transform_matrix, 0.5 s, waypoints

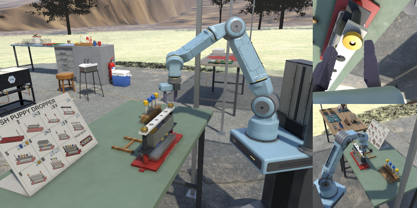R 499 -122 209, 0 -1 -100, -99 -12 0, 43. Camera 798 1012 596, -17 -93 -33, -98 19 -2
matrix: 0.120 -0.993 0.004 0.499 -0.993 -0.120 -0.012 -0.122 0.013 -0.003 -1.000 0.209; gripper: 0.043

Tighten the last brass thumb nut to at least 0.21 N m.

matrix: 0.171 -0.985 -0.001 0.499 -0.985 -0.171 -0.001 -0.122 0.001 0.001 -1.000 0.204
